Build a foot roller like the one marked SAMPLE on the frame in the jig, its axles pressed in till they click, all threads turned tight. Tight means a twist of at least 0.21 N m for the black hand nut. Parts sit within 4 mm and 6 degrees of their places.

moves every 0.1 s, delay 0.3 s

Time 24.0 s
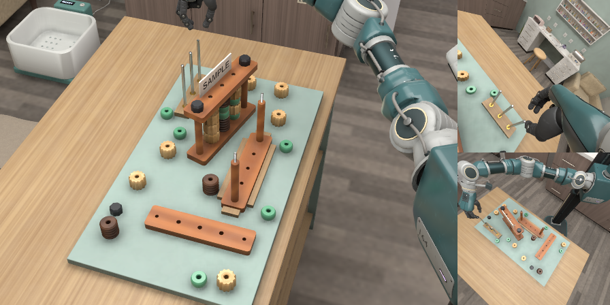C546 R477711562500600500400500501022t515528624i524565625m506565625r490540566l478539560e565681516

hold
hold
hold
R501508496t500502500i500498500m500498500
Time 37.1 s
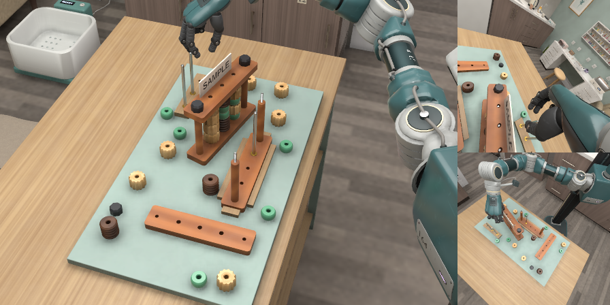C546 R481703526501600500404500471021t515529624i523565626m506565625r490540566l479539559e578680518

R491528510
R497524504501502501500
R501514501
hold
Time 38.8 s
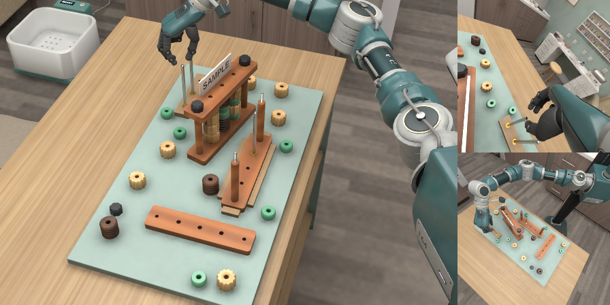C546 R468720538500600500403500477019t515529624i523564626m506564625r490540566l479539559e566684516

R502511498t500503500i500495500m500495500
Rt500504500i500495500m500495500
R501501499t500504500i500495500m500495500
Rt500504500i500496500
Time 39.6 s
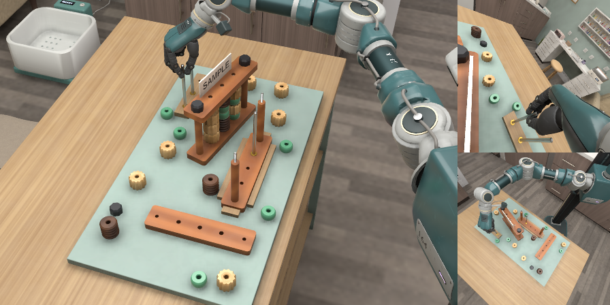C546 R468730538500600501403501477000t515538625i524553626m506552626r490540566l479539559e568683517

Rr500501498l501500498
hold
hold
R501493499
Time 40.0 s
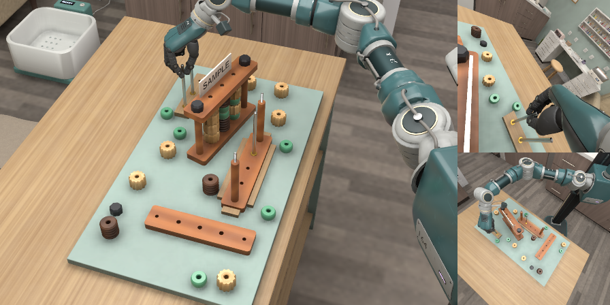C546 R468730538500600501403501477000t515538624i524552625m506552625r490540563l478540557e568683517

R501486499
R501478499
R502474498
R502469498r500501499l500500499
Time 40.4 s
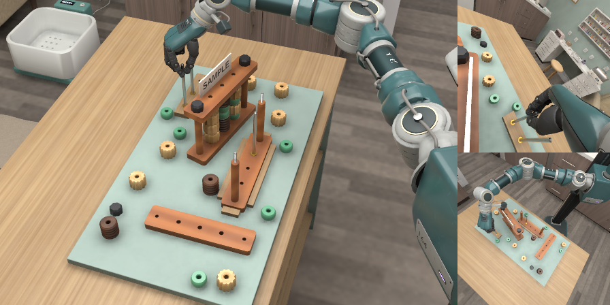C546 R468728538500600501403501477000t515538624i524552625m506552625r490541562l479540556e567683517

R502465497
R503459496
R505455494
R507451491
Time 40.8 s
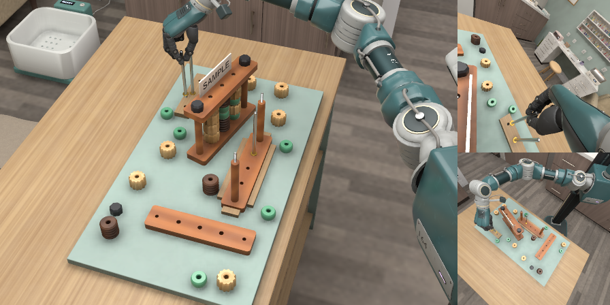C546 R468717538500600501403501477000t515538624i524552625m506552625r490541561l479540555e566684517

R509449489
R511449484
R515452479
R520458472
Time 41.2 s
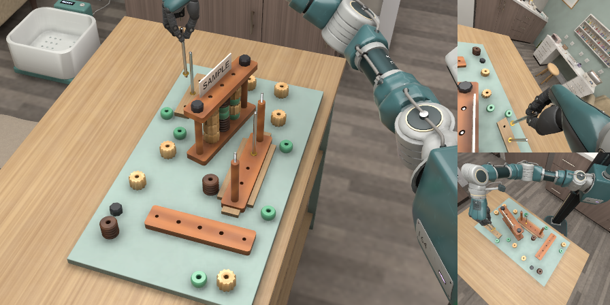C546 R470698536500600501403500478000t515538624i524552625m506552625r490542561l479540555e562684516

R525465466
R529477461
R531487458
R531498456e535498508
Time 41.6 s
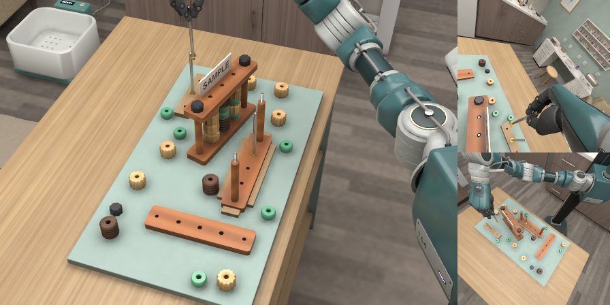C546 R477680527500600501402500478000t515538624i524552625m506552625r490542561l479540555e558683514

R531505455e537501507
R531513456
R530520458
R527529461
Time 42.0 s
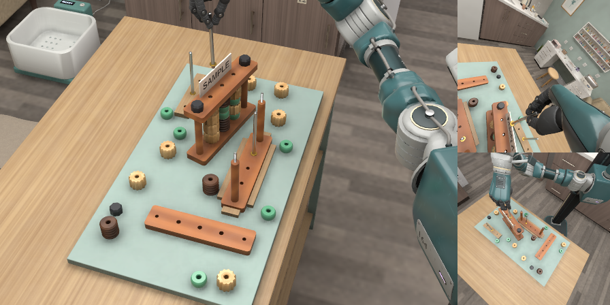C546 R489676510500600502402500478000t515538624i524552625m506552625r490542561l479540555e570682517

R524535465
R520541471
R516546477
R512550483e533504495
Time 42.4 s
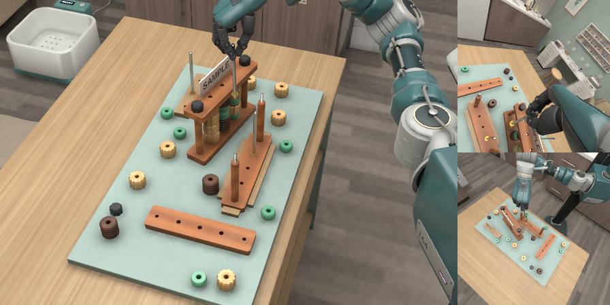C546 R500685493500600502402500478000t515539624i524552625m506552625r490542561l479540555e586682518

R509551487
R506547491
R505543494
R503535496
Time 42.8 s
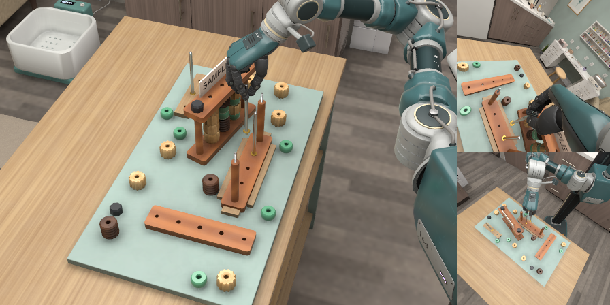C546 R506705485500600501403500478000t515539624i524552625m506551625r490542561l479540555e601682517

R501527498
R500515498
hold
R501500499
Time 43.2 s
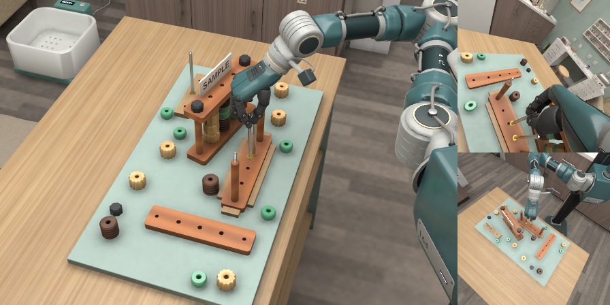C546 R508722483500600501403500478000t515539624i524552625m506551625r490542561l479540555e608682515

hold
hold
hold
hold
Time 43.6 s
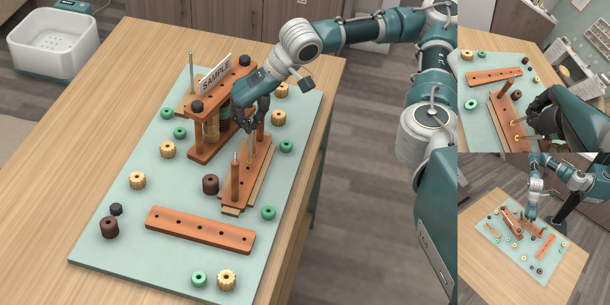C546 R508724483500600501403500477000t515539624i524552625m506551625r490542561l479540555e608682515

hold
R499500499
hold
R499500499
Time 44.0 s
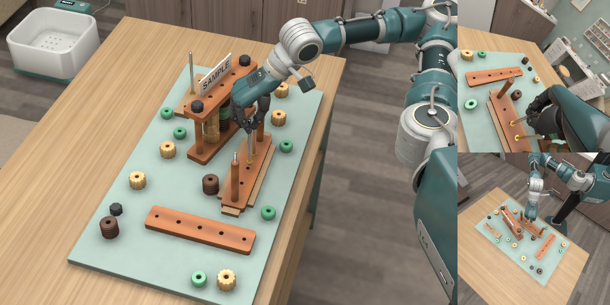C546 R508724483500600501403500477000t515539624i524552625m506551625r490542561l479540555e608682515

hold
hold
hold
R500501498
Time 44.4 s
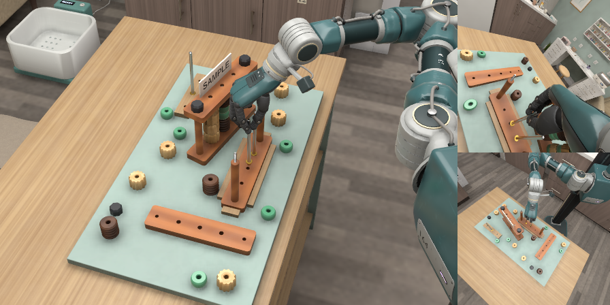C546 R507724483500600501403500478000t515539624i524552625m506551625r490542561l479540555e608682515

R499504498e500505501
R499505498e500505501
R499505498e499501500
R499505498
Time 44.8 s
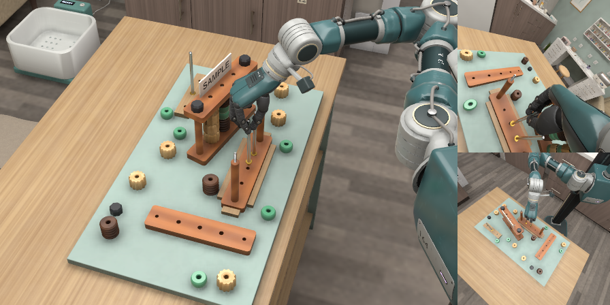C546 R507725483500600501403500478000t515539624i524552625m506551625r490542561l479540555e608682515

R500506498
R500505499
R501506499
hold
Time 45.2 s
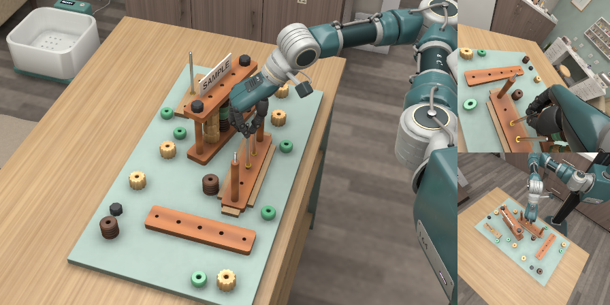C546 R507727482500600501403500477000t515539624i524552625m506551625r490542561l479540555e607682515

hold
R500500499
hold
hold
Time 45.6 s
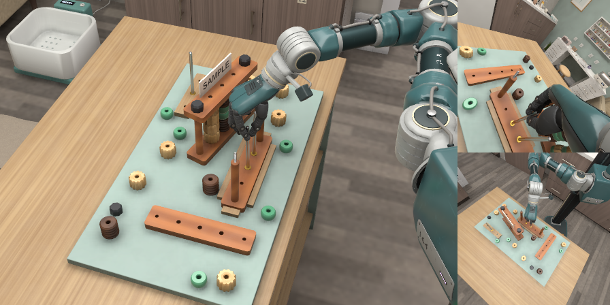C546 R507729482500600501403500477000t515539624i524552625m506551625r490542561l479540555e608682515

Rt500502500i499501500m500501500r500499500l500500501
Rt500494500i501509501m500509500r500499503l500500502
Rt500487500i500515500m500515500r500499505l501498503
Rt500486500i500515500l501499503
Rt500491500i499511499m500511500l500500502
Ri499505500m500505500
Ri500501500l500500501
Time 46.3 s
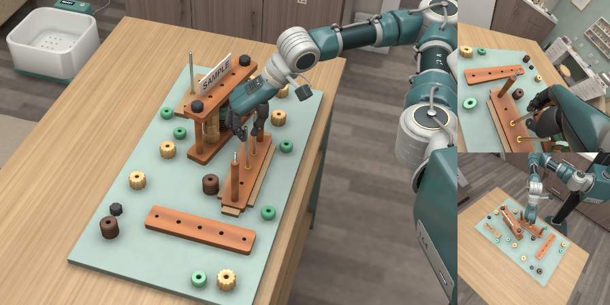C546 R507729482500600501403500477017t515531624i524562626m506562625r490540565l479539557e608682515

hold
hold
R500499499
hold
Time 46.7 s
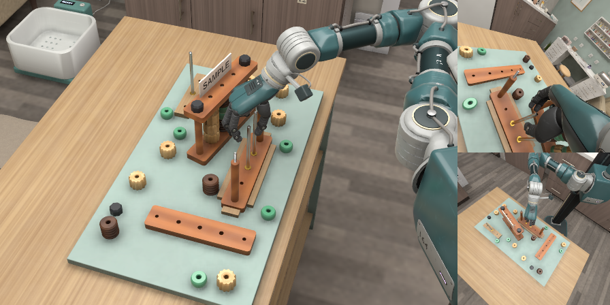C546 R507729482500600501403500477030t515525624i524570626m506569625r490540566l478539559e608682515

hold
R503499493
R505500486
R509500483
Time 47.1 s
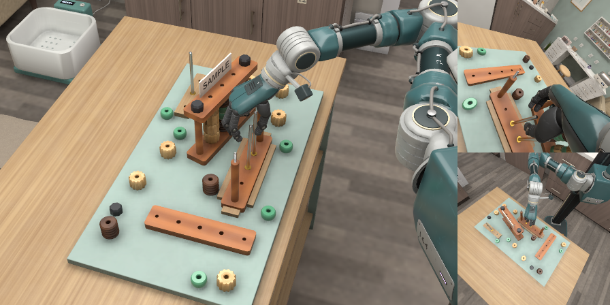C546 R507729482500600501403500477030t515524624i524569626m506569625r490540566l479539559e608682515

R512499485
R514499491
R513500497
R509502500499499500500
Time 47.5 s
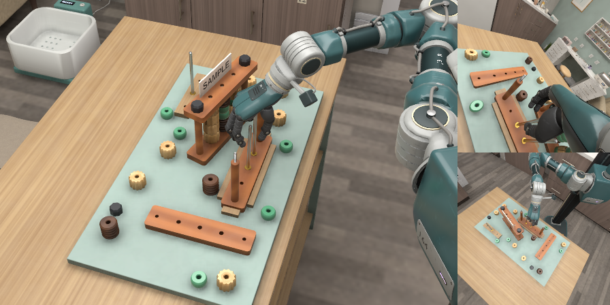C546 R509729477500600501403500477030t515524624i524569626m506569625r490540566l479539559e608682515

R504504499
R500506499500500500500
R500508499e500503500
R500507499
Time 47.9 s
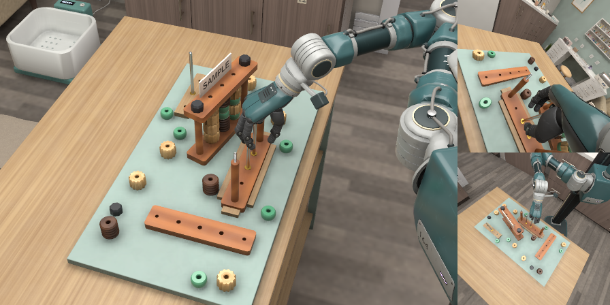C546 R514729476500600500403500477030t515524624i524569626m506569625r490540566l479539559e613681513

R501508499
R500510499
R500512499
hold
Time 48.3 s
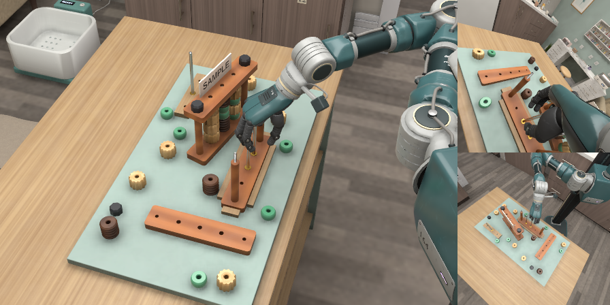C546 R514731476498600501403499477030t515524624i524569626m506569625r490540565l479539559e613682513

Rr500500502
R502505500
R502499499
R501498499
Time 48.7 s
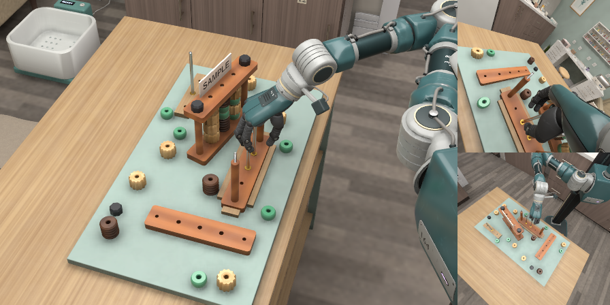C546 R513732476497600502403497477030t515524624i524569626m506569625r490540565l479539559e614682513

Rr500499500
hold
hold
R500487499t500502500i500498500m500498500r500500499
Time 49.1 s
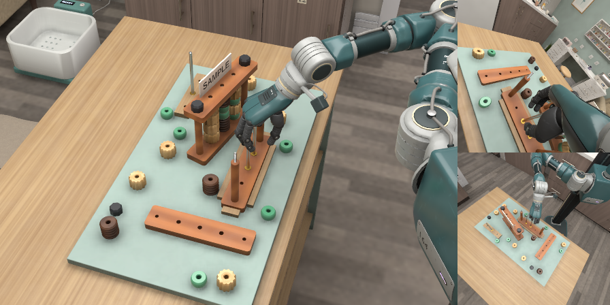C546 R514731477499600501403499477030t515524624i524569626m506569625r490540567l479539560e614682513

R499474501t500503500m500499500
R496463505t501511498i499494499m500495499r500501498l500501499e495503502
R493458510t502519495i499490498m499491497r500500497l501500497e491505504
R488458520t500501500i500499500m500499500r500500501l501500500
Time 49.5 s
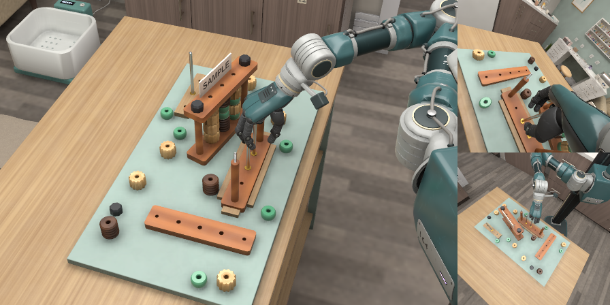C546 R514728477500600500403500477028t515525624i524568626m506569625r490540566l479539560e613682513

R483463529t499493502m500501501r500500501l500500501
R479471536
R476479541l500500501
R475487544
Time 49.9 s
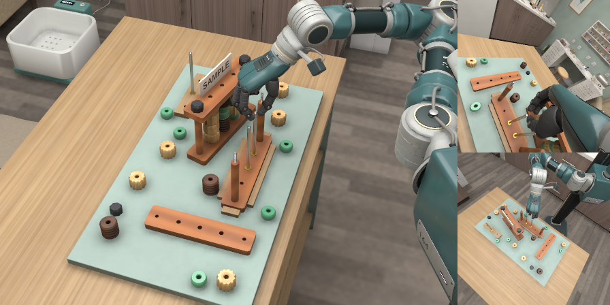C546 R510711483500600500403500477012t516536623i523562625m506564624r490540565l479539558e610682514

R474493545e476503505
R474497546
R474500546
R474503546
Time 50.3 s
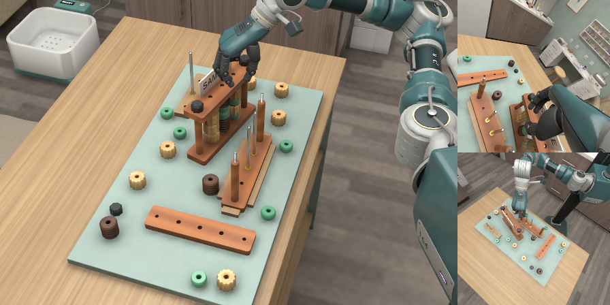C546 R500703501500600500403500477022t515528624i524565625m506565625r490540566l479539560e601682517

R474504546
R474504546
R474505546
R474507545
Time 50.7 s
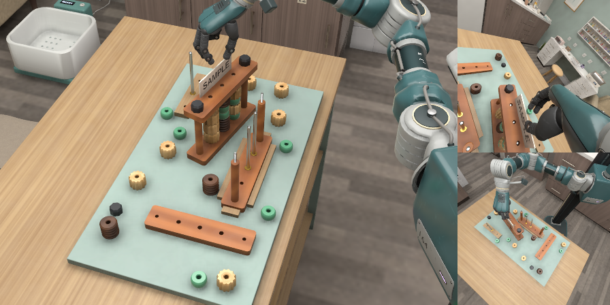C546 R489704521500600500403500477022t515528625i524565625m506565625r490540566l479539560e589682518

R476511544
R480518537
R485524528
R491526517
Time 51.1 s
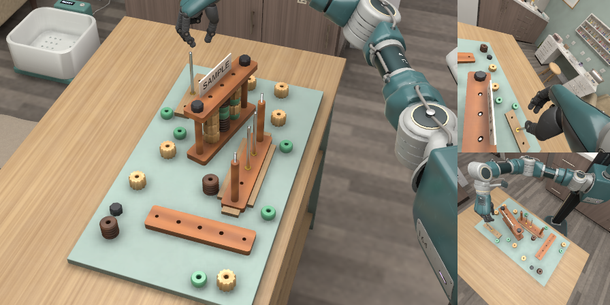C546 R478706540501600500403500477022t515528625i524565625m506565625r490540566l479539560e574683518

R497524509
R500514503
hold
hold
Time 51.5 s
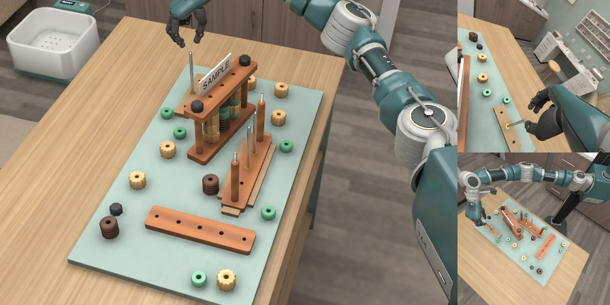C546 R472716551501600500403501477022t515528625i524565625m506565625r490540566l479539560e562685515

hold
hold
hold
R502499498
R503499498
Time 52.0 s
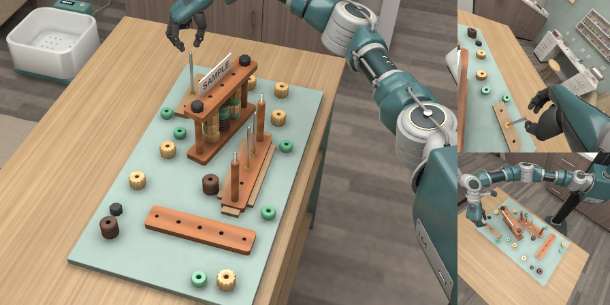C546 R472719551500600501403501477022t515528625i524565625m506565625r490540566l479539560e562685515

hold
hold
hold
R502508499t500504500i500497500m500498500
R503518499t500506500i500495500m500495500
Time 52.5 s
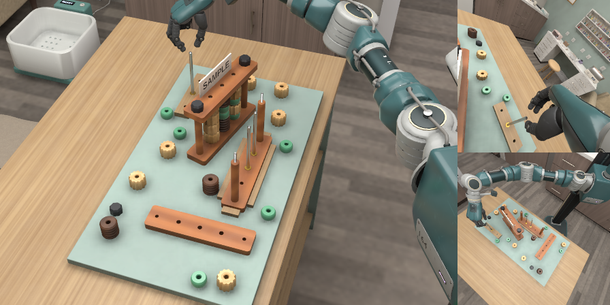C546 R472719551500600501403501477022t515528625i524565625m506565625r490540566l479539560e562685516

R503521500t500506500i500495500
R503518500t500505500i500495500m500495500
R502514499t500505500i500495500m500495500
R502511499t500505500i500495500m500495500
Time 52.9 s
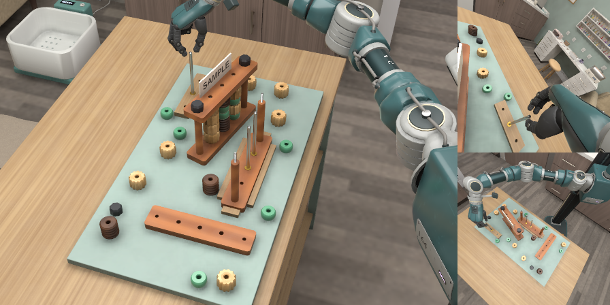C546 R473724551501600501403501477014t515532625i524562625m506562625r490540566l479539560e563685516

R501506498t500505500i500494500m500495500
Rt500505500i500494500m500495500
Rt500502500i500496500m500497500
Rt500505498i499498499m500499499r500500499l500500499
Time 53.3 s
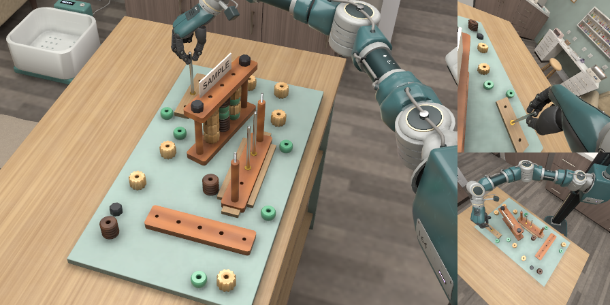C546 R473729551500600501403501477003t515538625i524556626m506556625r490540566l479539560e565685516

Rr500500497l500500498
Rt500508498i499497499m500497499l501500497
Ri499496499r500500497
hold
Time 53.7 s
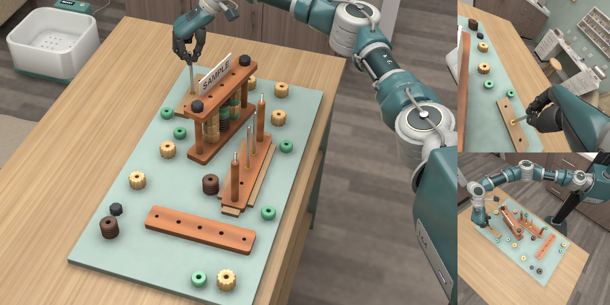C546 R473730551500600501403501477000t515540625i524553626m506554626r490540565l479539559e565685516

R502499499t501506498r500501498l500501499
hold
R502498499
R501492499
R501485499
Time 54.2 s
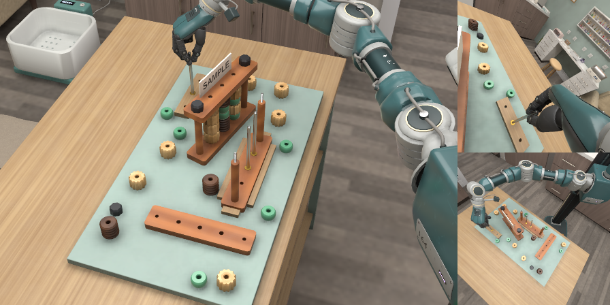C546 R473730551500600501403500477000t515541625i524553626m506554626r490541562l479539556e565685516

R501479498
R502474497500499500500
R502468497500497500500
R503464497500496500500
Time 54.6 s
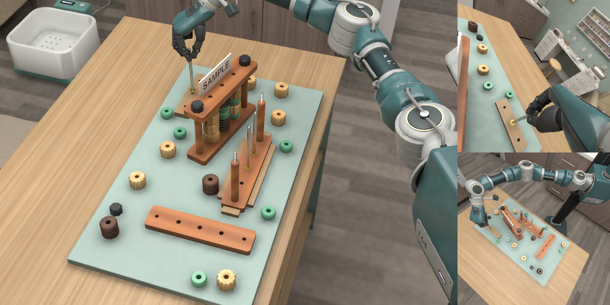C546 R473726551500600501403500477000t515541625i524553626m506554626r490541561l479540556e564685516

R503459495500496500500
R504455492500496500500
R505451487500495500500
R507450483500495500500
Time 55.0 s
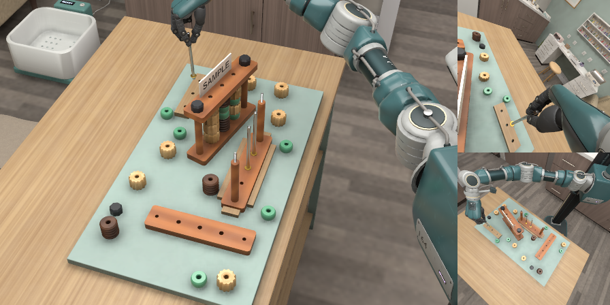C546 R473713551500600500404500473000t515541625i524553626m506554626r490541561l479540556e561685515

R510451477500494500500
R513454471500494500500e495491497
R515460464500494500500e503493501
R517467458500495500500
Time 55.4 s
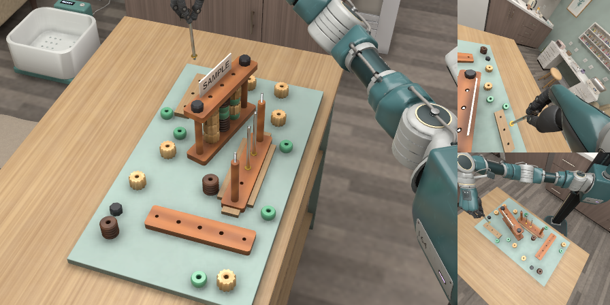C546 R475693546500600500406500467000t515541625i524553626m506554626r490541561l479540556e555682513

R519477454500495499500
R520486451499494499500
R520494448499494500500
R520500447499494500500
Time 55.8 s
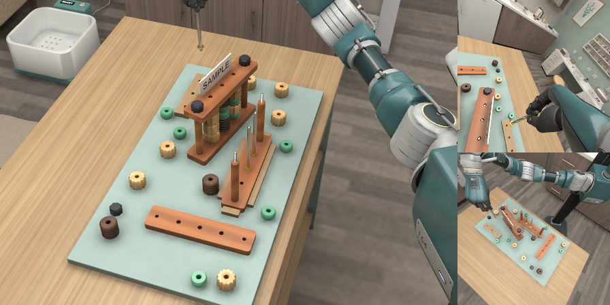C546 R481678531499600501409500460000t515541625i524553626m506554626r490541561l479540556e556680514

R521506448499495500500
R520510448499495500500
R520514449499494500500
R519519451499494500500e523505504
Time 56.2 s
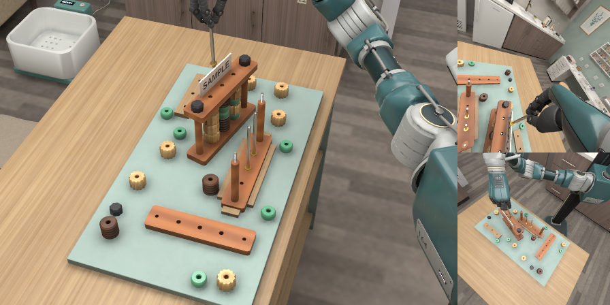C546 R489676510500600501412500452000t515541625i524553626m506554626r490541561l479540556e565683516

R518526454499494500500e524506503
R516532458499494500500e526505503
R515539463499494499500e528503502
R512544469499494499500e528503501
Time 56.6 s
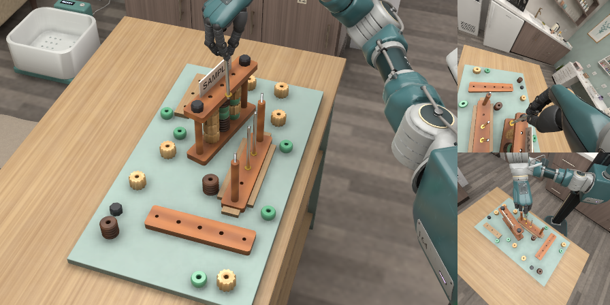C546 R496683490499600501416500446000t515541625i524553626m506554626r490541561l479540556e575685518

R510549476499495500500
R507550482499495500500
R505548487499495500500
R504544492499495500500
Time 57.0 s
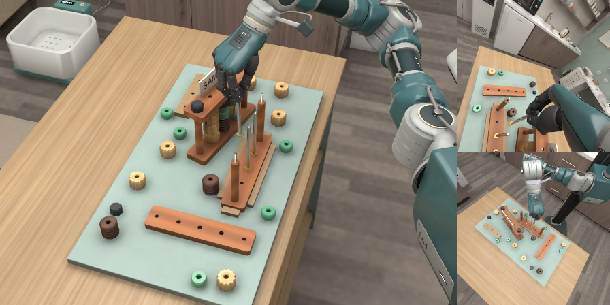C546 R502699476500600501421501439000t515541625i524553626m506554626r490541561l479540556e586686518

R503536495499496501500
R502527497500497501500
R501515498
R500505499
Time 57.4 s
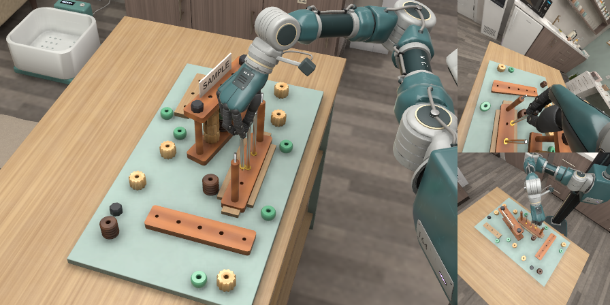C546 R503719472500600500426500433000t515541625i524553626m506554626r490541561l479540556e593686518

hold
hold
hold
hold
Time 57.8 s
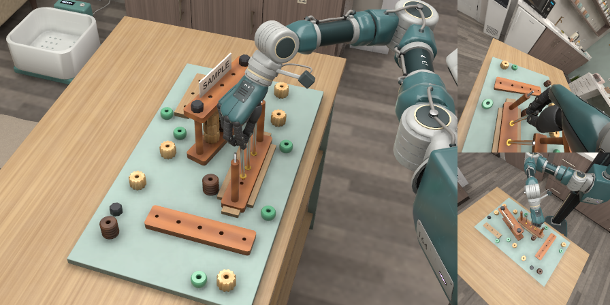C546 R503724471499600500427500432000t515541625i524553626m506554626r490541561l479540556e595685518

hold
R500500499
hold
hold
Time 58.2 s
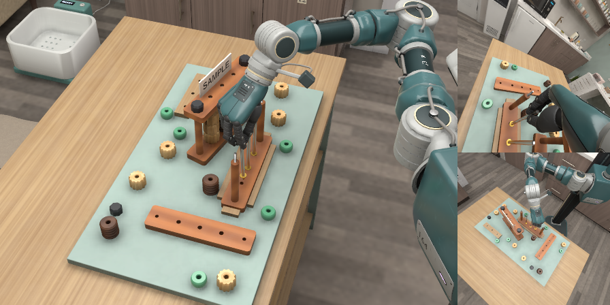C546 R503724471499600500427500432000t515541625i524553626m506554626r490541561l479540556e595685518

hold
R499500498
R498501497e496506501
hold
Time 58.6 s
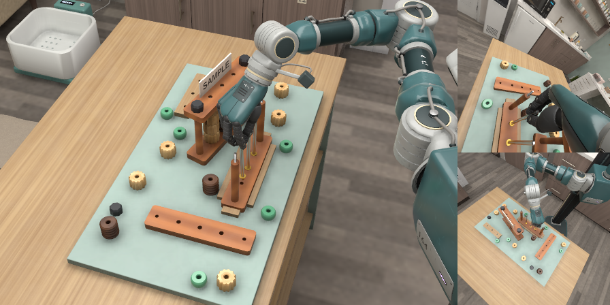C546 R503724471499600500427500432000t515541625i524553626m506554626r490541561l479540556e595685518

R500500498
hold
R501500499
hold
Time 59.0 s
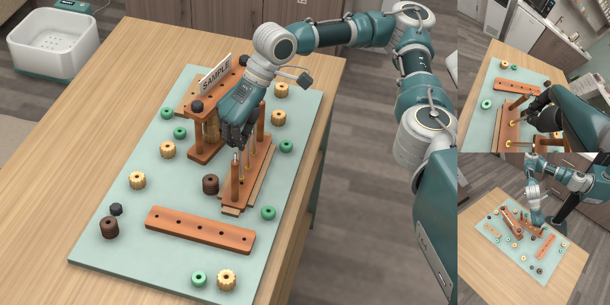C546 R503725471500600500427500432000t515541625i524553626m506554626r490541561l479540556e594687518

hold
hold
R501502499
R501504498
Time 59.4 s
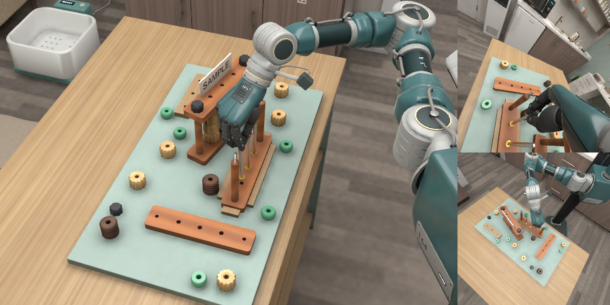C546 R503725471499600500427500432000t515541625i524553626m506554626r490541561l479540556e594687518

R501505498
R501504499
R501504499
R501505499
